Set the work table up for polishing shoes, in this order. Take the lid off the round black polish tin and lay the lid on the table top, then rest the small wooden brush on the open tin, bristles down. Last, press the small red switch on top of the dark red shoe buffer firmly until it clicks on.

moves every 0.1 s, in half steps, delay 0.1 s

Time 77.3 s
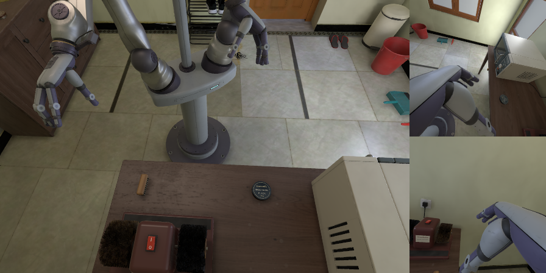C559 R411616339521585451458463417106t516488636i528615637m505616638r482616634 L534615390486568428411460480106t517512636i528385637m505384638r482384634

hold
Rm500498500
Rm500480500r501490502
Rm500458495r504459498
Rm500436476r506431479
Rm500441461r505431459
Rr503458464
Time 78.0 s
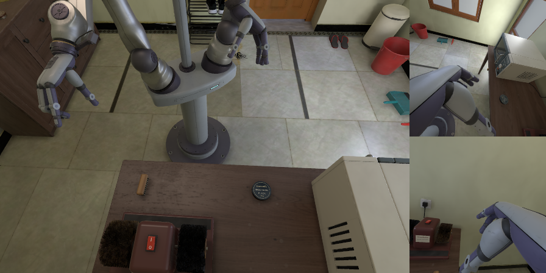C559 R411616339521585451458463417084t516488636i528615637m505561626r487561626 L535615390486568428411460480106t517512636i528385637m506384638r482384634

Rr501482473
Rm500496494r500494486
hold
Lm500501500
Lm500519500r501510502
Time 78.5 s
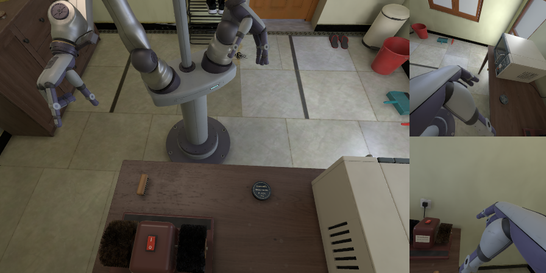C559 R411616339521585451458463417072t517488636i528615637m505537599r489531589 L535615390486568428411460480106t517512636i528385637m506384638r482384634

Lm500542495r504541499
Lm500565476r506569479
Li500501500m500560461r505570459
Lr503543463
hold
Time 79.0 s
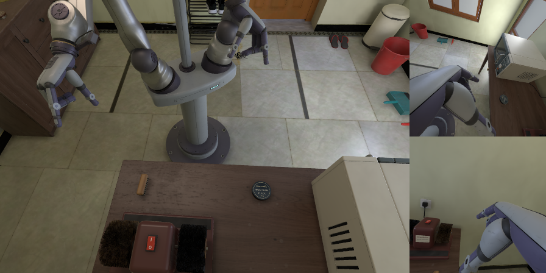C559 R411616339521585451458463417072t517488636i528615637m506536599r489531588 L535615390486568428411460480075t516512636i528386637m505456610r489459608

Lr500505490
Ri500499500 Li500501500r500503491
R512504487503496494500t500505501i500495501 L517500490496496496500t500495501i499508501
R532508467504488484500i499493501 L541498475489490489500
R552512450507480475500t500505501i499493501 L563498459484486480500t500495501i499506501
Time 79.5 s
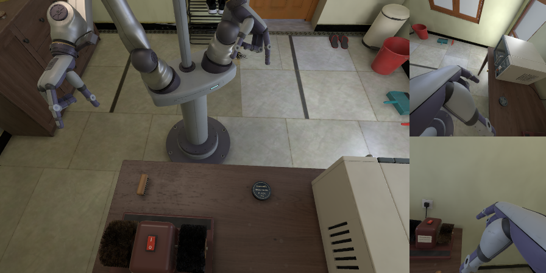C559 R413616337525584452459465416067t517490636i528612638m505536599r489531588 L537615388489566426410462479066t517510636i528391638m505463599r489469589

R567512439507478471500t500504500i500496500 L580494451479484475500t500497501
R576512434506476468500t500514502i499488502m500499498r500499498 L589490446475484473500t500486502i499512501m500501497r500501497
R580508439502478468500t500502500i500499500m500500499r500499500 L587484448475486471500t500497500i500501500m500500499r500501500
R582506439500480468500t500510501i499490501m500500499r500499499 L585482443473490469500t500492501i500508501m500501499r500501499
R585506441497482470500t501522500i499478499m500498495r500499496 L587478444471492468500t500479500i498521499m500502496r500501496
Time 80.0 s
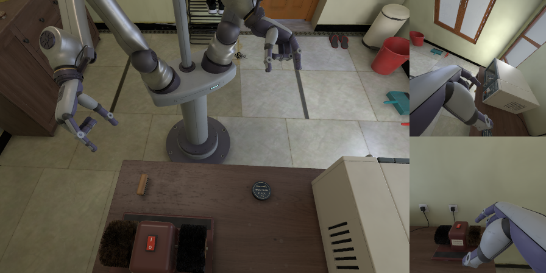C559 R434619321557575466470480407052t517500638i527602639m506536597r489530587 L560611374514549414406479473052t517500638i527399639m506464597r489470587

R583506441495486471500t500503500i500499500m500500501r500501500 L583474441469496468500t500503499i501496499m500500501r500499501
R583506445495488471500t500490499i501511499r500501502 L577472441470502466500r500499502
R587510446497492471500i502518499 L570472438472506467500
R585512447497494473500 L559476440473510469500
R589518448497498473500 L549482439477516469500
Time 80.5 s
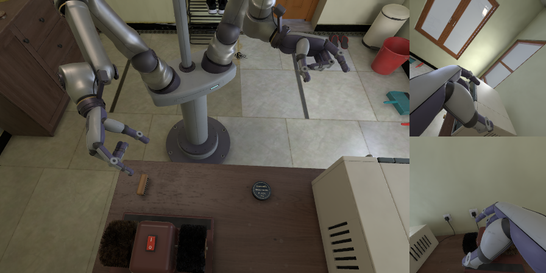C559 R459621306579555472478484404055t517499637i527604639m505536598r489531588 L582602357523519404403501477056t517502637i527396638m506464598r489469588

R588522452497500475500 L537488440481522472500
R590528456497504477500 L529496441485526474500
R587532462498508480500 L519506442489528477500
R588540468500510484500 L510518445492530481500
R588548472502512486500 L504528446498534484500
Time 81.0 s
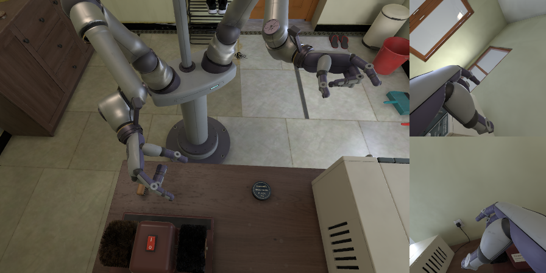C559 R484627293588537469472487405057t517497637i527605639m505536598r489531588 L589601340502502400403523499057t517503637i527395638m505464598r489469588

R585556480503514490500 L500538450502536486500
R584562488507516495500 L495550453506536487500
R581568495508516497500 L489562458511536489500
R580574503510518499500 L488574462515536494500
R573576513510518503500 L485584470519534496500
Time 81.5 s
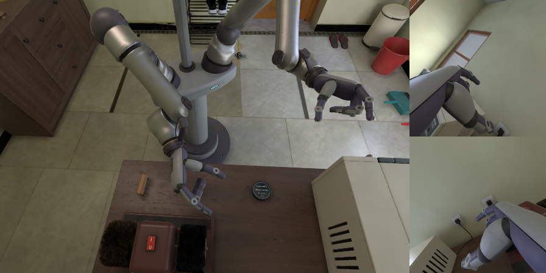C559 R507644289585533459459494409057t517497637i527605639m505536598r489531588 L586614328470509405411533532057t517503637i527395638m505464598r489469588

R570578520511516505500 L485594476523534497500
R563580527513516508500 L484600484527534497500
R559582533515516510500 L487604492528532499500
R554580538517514512500 L488604503528528499500
R551580544516512514500 L489606507530524499500
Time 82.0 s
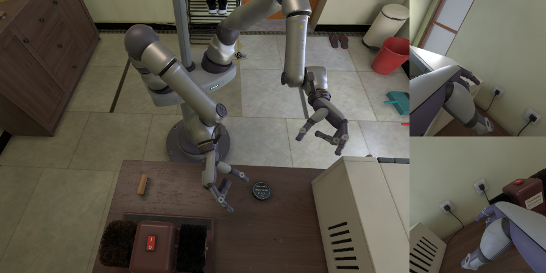C559 R524666296575544451445501416057t517497637i527605639m505536598r489531588 L581641324443530423426523564057t517503637i527395638m505464598r489469588

R548578552516512514500 L488604513530522501500
R544578555518510516500 L490604519530520501500
R539576561518508516500 L493602525530520499500
R533572560518508516500 L495598530530518499500
R530564558518508514500 L497590530526514499500
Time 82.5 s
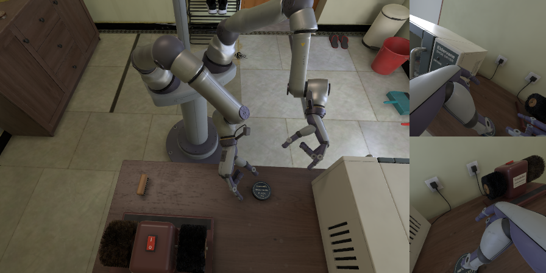C559 R536688311563562453436505423057t517497637i527605639m505536598r489531588 L578670330430549448441502581057t517503637i527395638m505464598r489469588

R521550547515506512500 L495570526520510498500
R514532534509502509500 L496546518514506500500
R504514515 L499520508
R502502502 L500504502502502500500
hold
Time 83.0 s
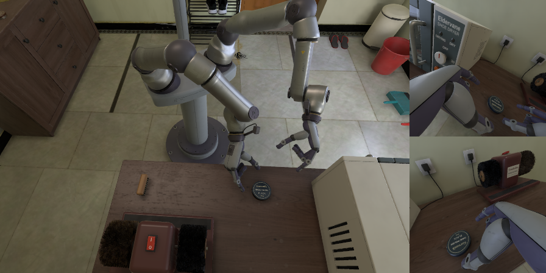C559 R540698320556571456433507426057t517497637i527605639m506536598r489531588 L577684335428556459446491584057t517503637i527395638m505464598r489469588

hold
R502502498
R518516486
R535530472
R542538467
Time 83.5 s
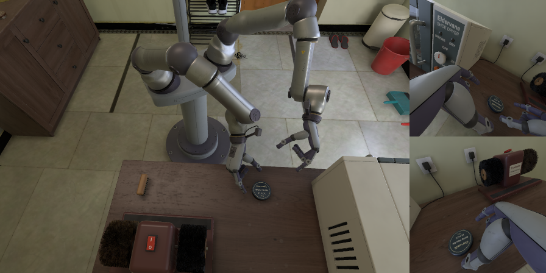C559 R543700318556571457433507426057t517497637i527605639m505536598r489531588 L577684335427556460446491584057t517503637i527395638m506464598r489469588

R540536468
R531532475
R520522484
R509512493
R502504498
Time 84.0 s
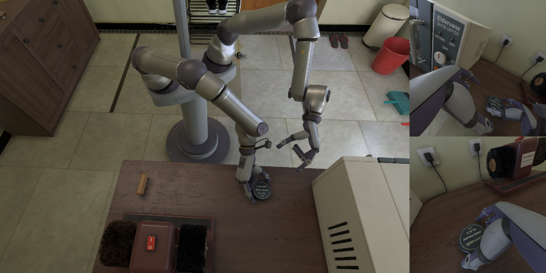C559 R551709311556571457433507426057t517497637i527605639m505536598r489531588 L577684335427556460446491584057t517503637i527395638m505464598r489469588

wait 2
Rt500504500i500496500
Rt500509500i499491500
Rt500510500i499490500
Rt499509499i499491499
Rt499509499i499491499
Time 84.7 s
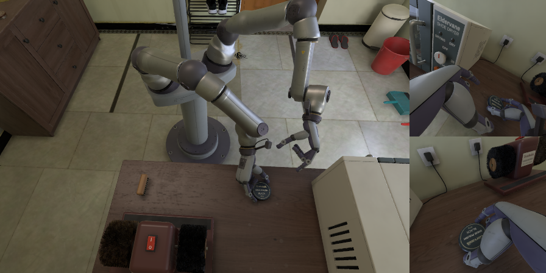C559 R551709311556571457433507426044t517506637i527596639m506536598r489531588 L577684335427556460446491584057t517503637i527395638m506464598r489469588

Rt500505500i500495500r500500499
Rt502523499i498477498m500499496r500499496
Rt504541494i497460492m500498495r500498495
R498488502502500496500t504546490i496454488m500498495r500499495
R495466505507500489500t505549488i496452486m500498495r500499495
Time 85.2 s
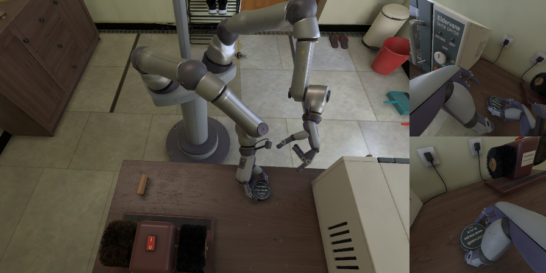C559 R551709311556571457433507426039t515509637i526594638m505535595r489530584 L577684335427556460446491584057t517503637i527395638m505464598r489469588

R489458511510500481500t507549488m500498495r500499495
R484468516515500476500t510548488i496451485m500498495r500499495
R482478518518500470500m500499495r500499495 L488502497
R480480518518500468500m500499495r500499495 L469508488
R482482518518500468500m500499495r500499495 L448512480
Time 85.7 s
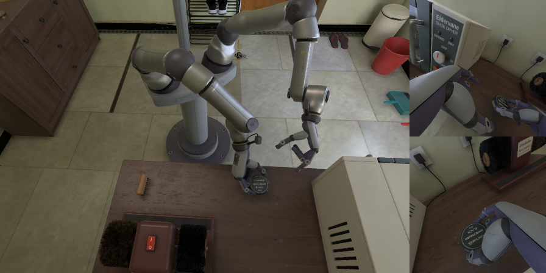C559 R548700315571561465438531428037t513510637i526594638m505532587r489528577 L575684334427556460446491584057t517503637i527395638m505464598r489469588

R482484518518500470500m500499495r500500495 L435516474
R482484516515500472500 L433516474500500498500
R486488515513500477500t510548488m500500496r500500497 L448514480
R491492509508500485500 L467508486
L487502494
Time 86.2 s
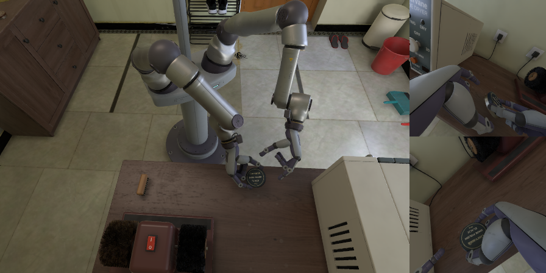C559 R544695320584546472449555434037t514510637i526594638m505531580r489528571 L560688328428556460446491584057t517503637i527395638m506464598r489469588

R500500502
L500500500
hold
L491508493
L474522483498500500500
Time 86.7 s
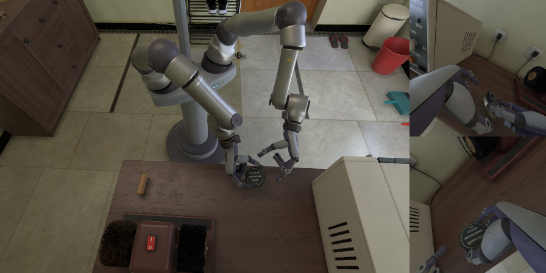C559 R544695321585545472449556434037t516510637i526594638m506531579r489528570 L559688328428556460446491584057t517503637i527395638m506464598r489469588

L460530477
L461530475498498502500
L466528478
L472522485
L481514490
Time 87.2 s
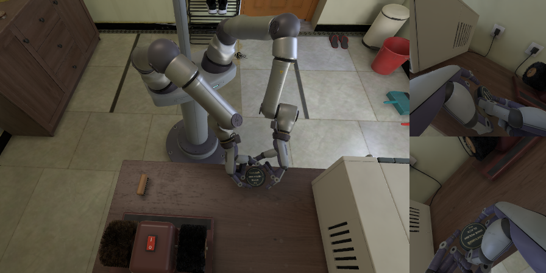C559 R544695320585545472449556434037t516510637i526594638m506531579r489528570 L549696322428555458446492584057t517503637i527395638m506464598r489469588

L493506495
hold
hold
Lt500495500i500506500
Lt500489500i499512500
Lt500488500i499512500
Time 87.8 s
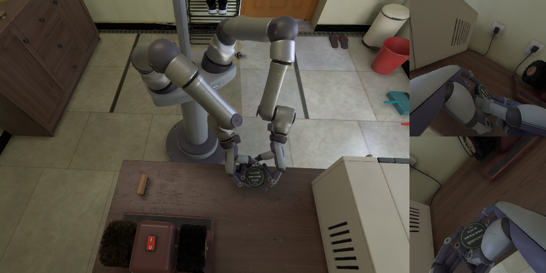C559 R544695320585545472449556434037t516510637i526594638m506531579r489528570 L548697321428555458446492584053t517500637i527398638m506464598r489469588

Lt500489500i499512500
Lt500489500i499512500
Lt500494500i499507500r500500499
Rt509548487m500500499 Lt502476497i498524496m500501496r500501496
Lt504459492i497541489m500502495r500502495
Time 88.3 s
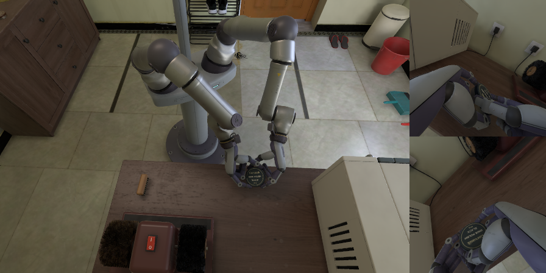C559 R544695320585545472449556434037t516510637i526594638m505531579r489528570 L548697321428555458446492584038t516491637i526409638m506464598r489469588

R496494498 Lt504453489i496546485m500502495r500501495
R491482495 Lt506452487i496548483m500502495r500501495
R487474490 Lm500502495r500501495
R483468490 Lt506451487m500502495r500501495
R481466490 Lm500501495r500501495
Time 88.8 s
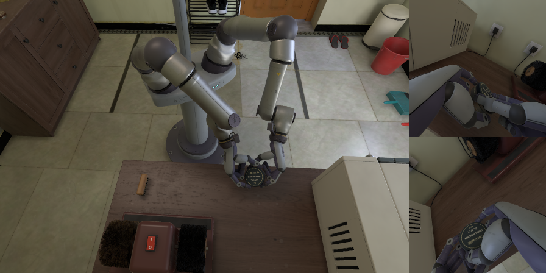C559 R543692319585545472449556434037t516510637i526594638m505531579r489528570 L548697321428555458446492584034t515489637i526410638m505467590r489471580

R485474492 Lm500501495r500501495
R489482495 Lm500501495r500501495
R494490497 Lt510452487m500501495r500500495
hold
Li496548483m500500496r500500497
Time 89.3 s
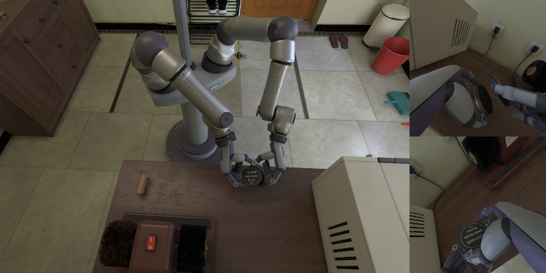C559 R539686318585545472449556434037t518510637i526594638m505531579r489528570 L548697321428555458446492584033t513489637i526410638m506469582r489472572

hold
R496504496500500504500t506541491i496457489 L502506484503500494500t509459490i496542487m500500497
R492510485496498514500t506533494i497464493m500500499 L505520456508502485500t509466494i497535492m500500498r500500499
R485514474493498523500t505525497i497472496r500500499 L508532447512502481500t508474496i497527495m500500498
R482518468491498529500t504518499i498481498 L515536457510500483500t507482498i498519497
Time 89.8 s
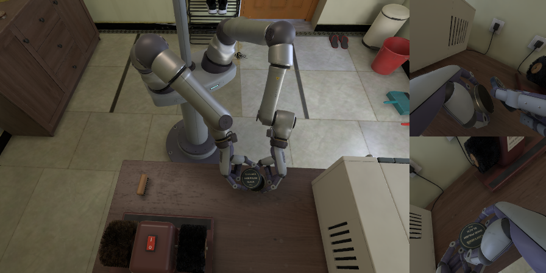C559 R538688316582550472446551433038t519509637i526594638m505531578r489528570 L549700315431562461446493584034t515490637i526410638m506469578r489472570

R480520463490498533500t502515499i498484499 L519534476507500489500t505485499i498516498
R480522465490498533500t501513499i498487499 L519530496t503487500i498513499
R480522465490498533500t501511500i498489500r500500501 L517526506t501489500i498511499m500500501
R480520463490498533500t500510500i498490500 L513522506t501489499i499509499
R480526463490498533500t500509500i498491500m500500501 L507516505t500490499r500500501
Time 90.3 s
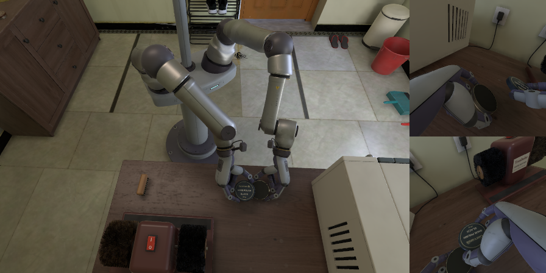C559 R532694306564570468435526428039t520507637i526594638m506531578r489528570 L553709312435568464446492584036t519491637i526410638m506468578r489472570

R480534463488498531500t500509500 Lt501491500i499508500m500500501
R485544470491498525500t500508500i499492500m500501502r500501501 Lt500492500m500499502r500499501
R492554485494500513500i499492500m500501503 Lm500499503r500499501
R497552494497502506500i499493500m500501503r500501502 Li499508499r500499502
R498538500i499493500m500500503 Lt500493500m500500503
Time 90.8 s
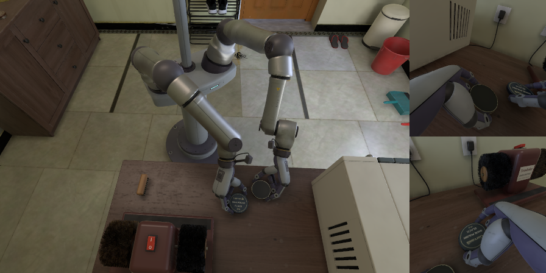C559 R527706299548580464433507426040t519507637i526595638m506532580r489528571 L554710312435568464446492584036t518491637i526409639m506468581r489472571

R500522500t500507500i499493500r500500502 Lr500500502
Ri499493500m500500502r500500502 Li499507500m500500502r500500502
Ri499493500m500500502 Lt500493500m500500502
Rt500507500
Rr500500501 Lt500493500r500500501
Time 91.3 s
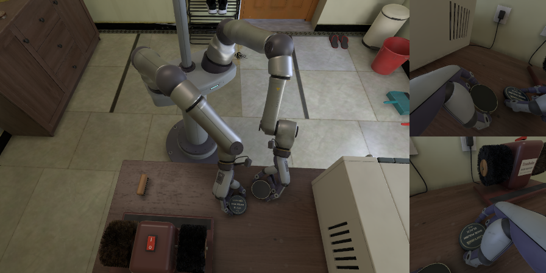C559 R527710298548580463432506427040t518507637i526595638m506532584r489529574 L554710312436568464446492584036t518491637i526409638m505468584r489471574

Rt500503500i499497500 Lt500496500i500504500
Rt501500500i500499500m500500499r500500499 Lt501500500i500500499m500500499r500500499
Rt500499500i500501500r500500499 Lt500501500i500499500r500500499
Rt500498500i500502500 Lt500502500i500498500
Rt500498500i500502500 Lt500502500i500498500
Rt500497500i500503500 Lt500503500i500497500
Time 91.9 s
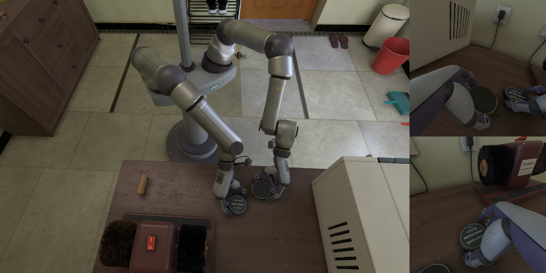C559 R527710298548580463432506427043t518505637i527597638m506532583r489529573 L554710312436568464446492584039t518493637i526407638m505468583r489471573

Rt500494500i501505500m500501506r500500506 Lt500506500i501493500m500499506r500500506
Rt499495500m500502510r500501509 Lm500498510r500499509
Ri500503500m500503510r500502510 Lt499503500m500497510r500498510
Rt499499500i500502500m500503509r500502509 Li500498500m500497509r500498509
R496486504m500502506 L504486502
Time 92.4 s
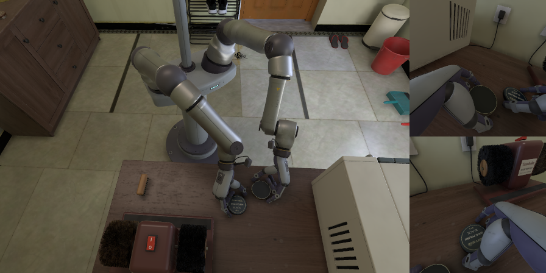C559 R527710298548580463432507427053t517499637i527602638m506534593r489530583 L554710312436568464446492584049t517499637i527400638m506465593r489470583

R487458511 L513462506
R470442519500504500500m500501502r500500502 L526442515500496500500m500499502r500500502
R449446526498512500500 L539436529498490500500
R428464532496522500500 L549444542498484498500
R413480534496530500500 L562456554498478498500
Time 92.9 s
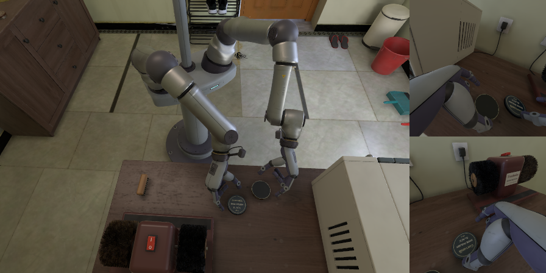C559 R518699303546579459428506431054t517499637i527603638m505536598r489530588 L561698317438567460441493581051t517499637i527399638m506464598r489470588

R407490536496534498500 L568462558496474500500
R405494537494536497500 L569464560496474500500
R405496537494536499500 L568466560498474498500
R403496539496536500500 L569466562498472498500
R403496537496538500500 L569466560498472498500
